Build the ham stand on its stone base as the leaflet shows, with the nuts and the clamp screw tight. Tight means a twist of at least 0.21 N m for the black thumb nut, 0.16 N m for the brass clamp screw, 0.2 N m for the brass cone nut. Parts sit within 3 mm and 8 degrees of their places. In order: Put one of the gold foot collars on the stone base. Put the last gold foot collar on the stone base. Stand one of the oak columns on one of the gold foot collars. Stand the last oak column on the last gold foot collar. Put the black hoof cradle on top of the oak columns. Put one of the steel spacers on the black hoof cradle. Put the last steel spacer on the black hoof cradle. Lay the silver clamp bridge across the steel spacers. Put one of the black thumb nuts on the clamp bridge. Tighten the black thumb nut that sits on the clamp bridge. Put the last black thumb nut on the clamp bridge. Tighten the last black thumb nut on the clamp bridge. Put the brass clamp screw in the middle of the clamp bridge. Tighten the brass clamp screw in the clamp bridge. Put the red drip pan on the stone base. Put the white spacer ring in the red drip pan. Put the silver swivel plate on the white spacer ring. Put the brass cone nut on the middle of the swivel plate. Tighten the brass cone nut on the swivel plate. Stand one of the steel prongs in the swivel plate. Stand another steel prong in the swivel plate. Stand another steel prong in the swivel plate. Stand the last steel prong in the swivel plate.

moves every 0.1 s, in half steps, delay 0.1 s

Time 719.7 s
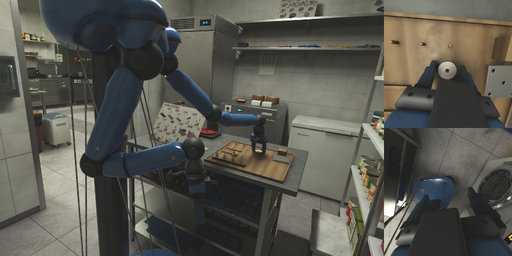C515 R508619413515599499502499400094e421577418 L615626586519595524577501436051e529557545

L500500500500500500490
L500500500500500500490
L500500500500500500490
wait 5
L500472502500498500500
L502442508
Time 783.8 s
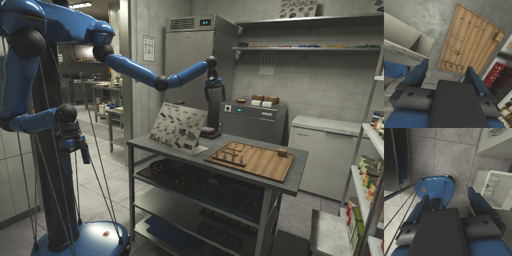C515 R384607463514599495476499403094e300566492 L540547591522598502591481463094e454523586

B539483515
B540483515
B540483515
B540483515
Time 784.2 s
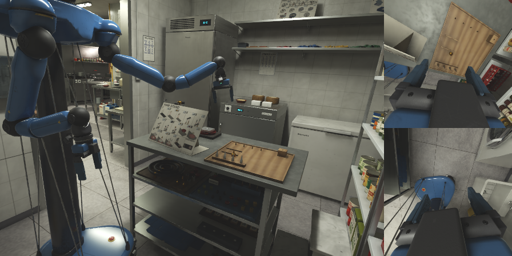C515 R402607453514599496480499402094e316566478 L552547587522598503592481467094e466523579

B540483515
B540483515
B539483515
B539483515
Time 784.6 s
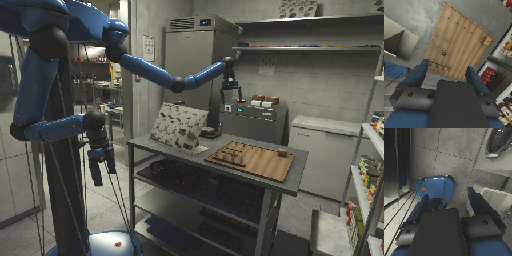C515 R420607443514599497485499401094e334566464 L564547585521598504594481471094e478523572

B539483515
B538483515
B537484514
B536485514
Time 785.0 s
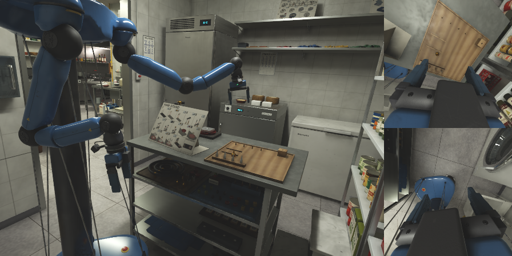C515 R439607435515599497489499401094e351566452 L575547583521598505595481475094e490523566

B535485513
B534485513
B532486512
B531486512
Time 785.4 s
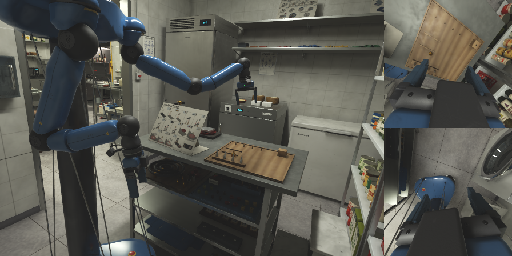C515 R455607428515599498493499400094e367566441 L586547581521598506596481479094e502523561

B530487512
B528487511
B526488510
B525489509
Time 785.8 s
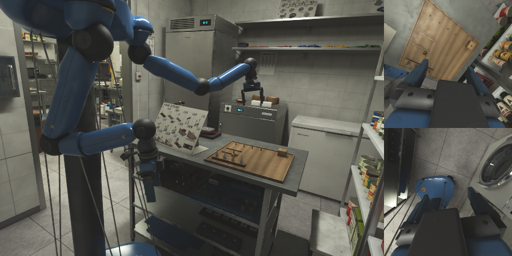C515 R469607422515599499497499400094e381566433 L595547580521598506597481483094e511523558

B524490509
B521491508
B519492507
B517492507
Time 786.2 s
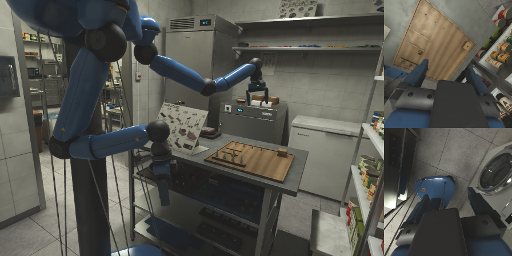C515 R480607419515599499500499400094e393566426 L602547580520598507597481485094e519523555

B515493506
B513494505
B511495504
B509496504
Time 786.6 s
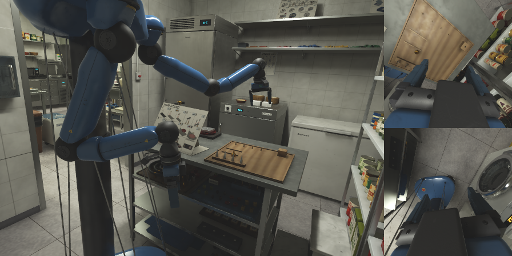C515 R488607416515599499501499400094e400566422 L606547580520598507597481487094e524523553

B507497502
B504498501
hold
hold
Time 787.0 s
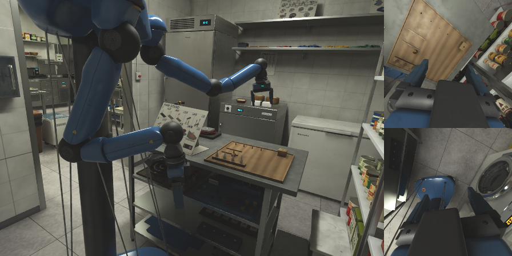C515 R491607416515599499502499400094e404566421 L608547580520598508597481487094e527523552

hold
hold
hold
hold
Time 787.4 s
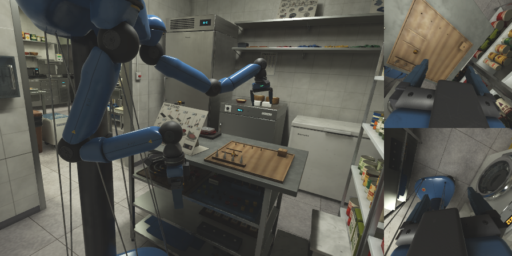C515 R490607416515599499502499400094e404566420 L607547580520598507597481487094e527523552

hold
hold
hold
L500498498
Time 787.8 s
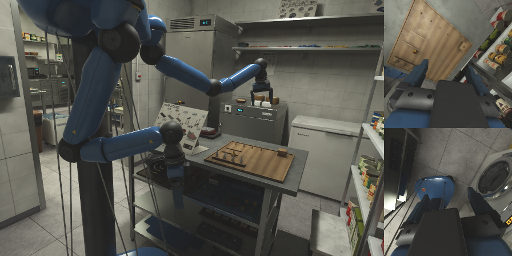C515 R490607416515599499502499400094e404566421 L608547580520598507597481487094e527523552

hold
hold
L500500500
L496504500500500500460
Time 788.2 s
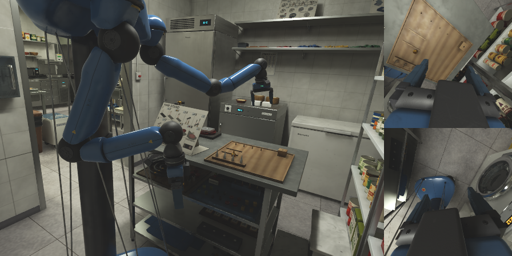C515 R490607416515599499502499400094e404566420 L608547579520598507597481487094e527523552

L482524496500506504460
L468550489500512506460
L454574485500514508500
L446588483500516510460
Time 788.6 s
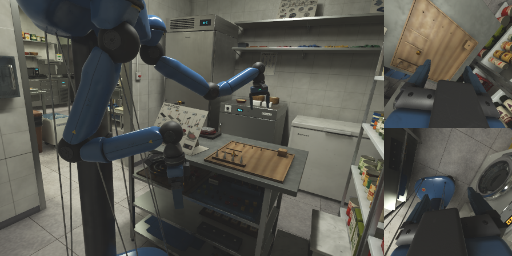C515 R490607416515599499502499400094e404566421 L603555578518598506597484482075e524528551

L444592483500518510474
L442592481500518510500
L442594481498516510500
L442592481498516510500
